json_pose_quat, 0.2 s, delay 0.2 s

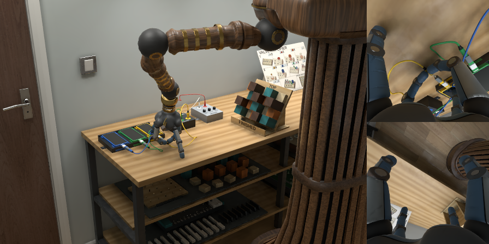R 411 -496 283, 0 0 -100, 0 100 0, 195, tips 0 -110 179, 109 0 179, 0 109 179, -109 0 179. L 444 538 24, 13 3 -99, -22 97 0, 3, tips 0 11 163, 128 0 170, 0 -11 163, -127 0 171. Base. Camera -1331 1165 938, 85 -34 -39, -38 -93 -1
{"right": {"position": [0.411, -0.496, 0.283], "rotation": [0.001, 0.000, -1.000, 0.000], "gripper": 0.195, "thumb": [0.000, -0.110, 0.179], "index": [0.109, 0.000, 0.179], "middle": [0.000, 0.109, 0.179], "ring": [-0.109, 0.000, 0.179]}, "left": {"position": [0.444, 0.538, 0.024], "rotation": [0.066, -0.112, 0.991, 0.009], "gripper": 0.003, "thumb": [0.000, 0.011, 0.163], "index": [0.128, 0.000, 0.170], "middle": [0.000, -0.011, 0.163], "ring": [-0.127, 0.000, 0.171]}, "base": [0.000, 0.000, 0.000]}

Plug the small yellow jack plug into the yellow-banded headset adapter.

{"right": {"rotation": [0.001, 0.000, -1.000, 0.001]}, "left": {"position": [0.448, 0.537, 0.021], "rotation": [0.065, -0.112, 0.992, 0.009], "gripper": 0.000, "thumb": [0.000, 0.008, 0.161], "index": [0.127, 0.000, 0.172], "middle": [0.000, -0.008, 0.160]}}
